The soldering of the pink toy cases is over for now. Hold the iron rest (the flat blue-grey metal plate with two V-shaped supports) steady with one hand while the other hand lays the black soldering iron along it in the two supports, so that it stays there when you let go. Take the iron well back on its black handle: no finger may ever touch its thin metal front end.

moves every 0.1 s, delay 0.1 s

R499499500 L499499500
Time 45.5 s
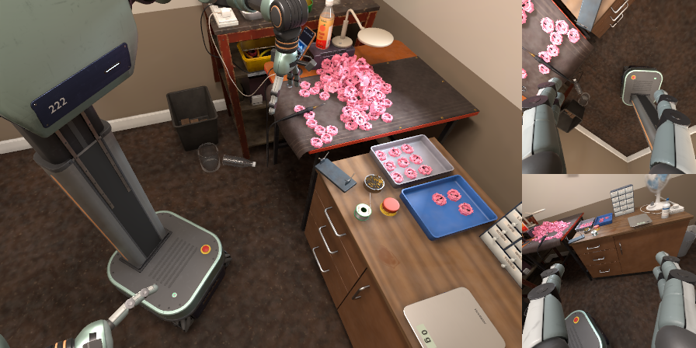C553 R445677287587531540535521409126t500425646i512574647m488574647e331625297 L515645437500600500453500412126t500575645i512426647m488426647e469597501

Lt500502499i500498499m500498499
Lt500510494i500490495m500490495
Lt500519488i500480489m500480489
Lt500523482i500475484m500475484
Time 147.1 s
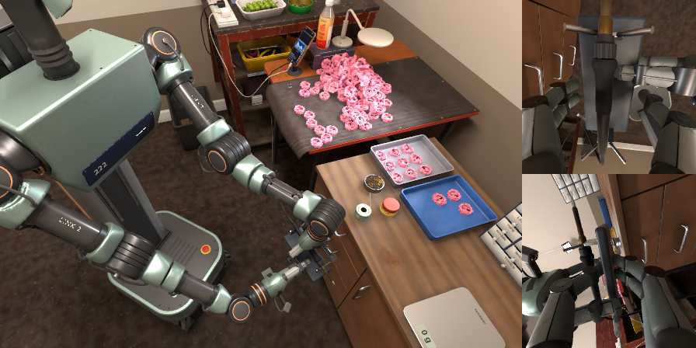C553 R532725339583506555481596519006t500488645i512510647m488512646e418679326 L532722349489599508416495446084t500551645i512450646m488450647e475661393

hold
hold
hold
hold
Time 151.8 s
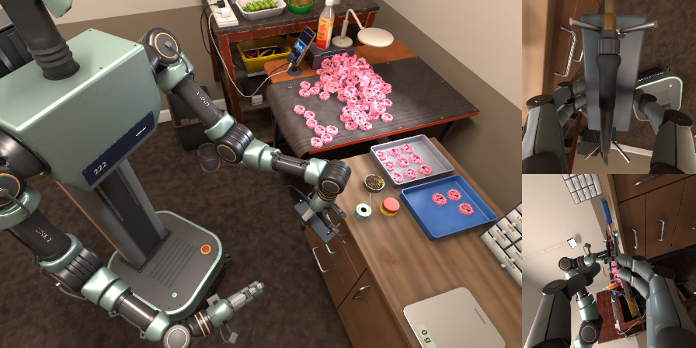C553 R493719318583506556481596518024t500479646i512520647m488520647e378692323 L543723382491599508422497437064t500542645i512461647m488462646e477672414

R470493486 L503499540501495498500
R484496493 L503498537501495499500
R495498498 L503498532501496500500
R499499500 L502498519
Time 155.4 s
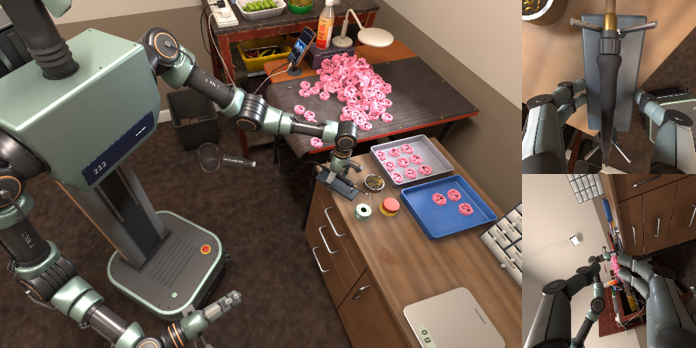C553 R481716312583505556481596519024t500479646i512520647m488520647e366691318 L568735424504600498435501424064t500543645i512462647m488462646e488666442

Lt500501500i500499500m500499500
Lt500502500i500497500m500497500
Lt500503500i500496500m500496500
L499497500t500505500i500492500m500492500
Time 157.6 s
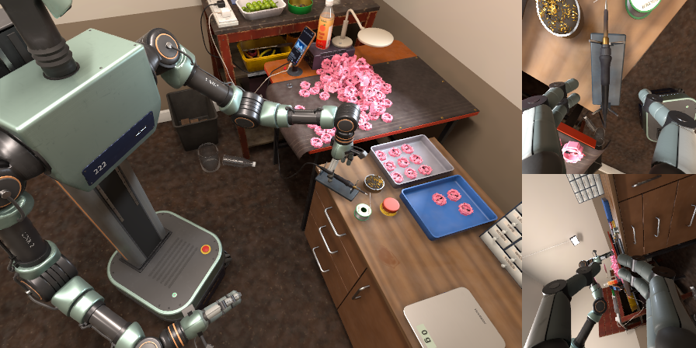C553 R481716312583505556481596519024t500479646i512520647m488520647e366691318 L566713421509599496436503423086t500552645i512449647m488449647e486668446

L474479466495499484500
L474481465495498484500
L477484469495498486500
L481487474496499488500
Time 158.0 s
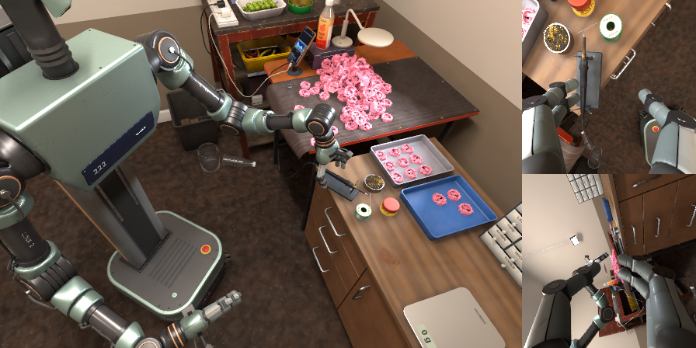C553 R481716312583505556481596519024t500479646i512520647m488520647e366691318 L556704407532594491439513422086t500552645i512449647m488449647e474678448

L488492485498500492500
L495496494499500497500
R499499501
hold
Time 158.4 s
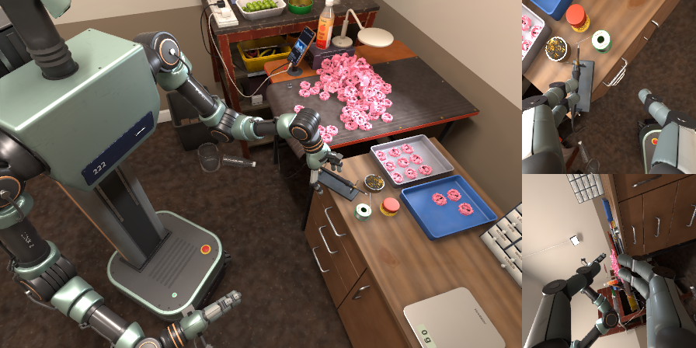C553 R481716312583505556481596519024t500479646i512520647m488520647e366691318 L552702401541591488441516421086t500552645i512449647m488449647e467683445

L500499501
hold
hold
hold
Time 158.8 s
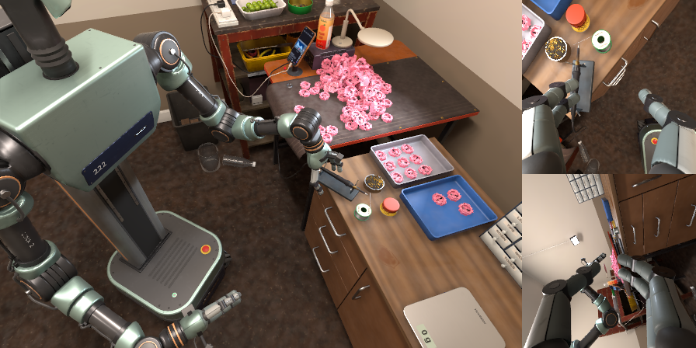C553 R481716312583505556481596519024t500479646i512520647m488520647e366691318 L553702401540591488441516421086t500552645i512449647m488449647e467683445

hold
hold
hold
hold
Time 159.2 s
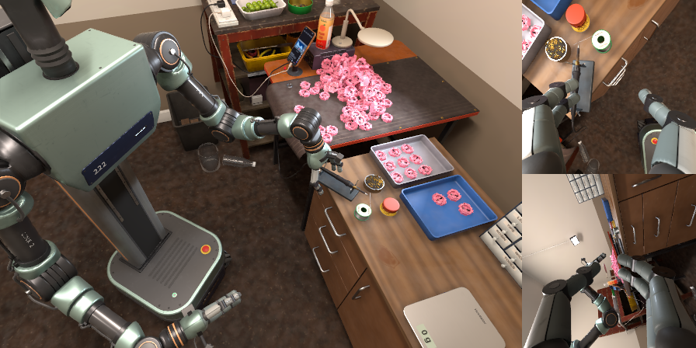C553 R481716312583505556481596519024t500479646i512520647m488520647e366691318 L553702401540591488441516421086t500552645i512449647m488449647e467683445

hold
hold
hold
hold
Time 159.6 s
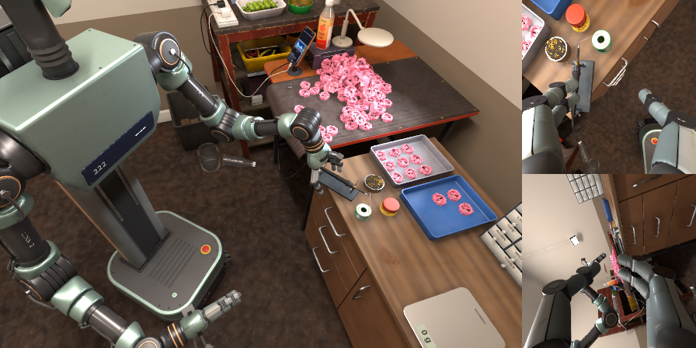C553 R481716312583505556481596519024t500479646i512520647m488520647e366691318 L553702401540591488441516421086t500552645i512449647m488449647e467683445

done
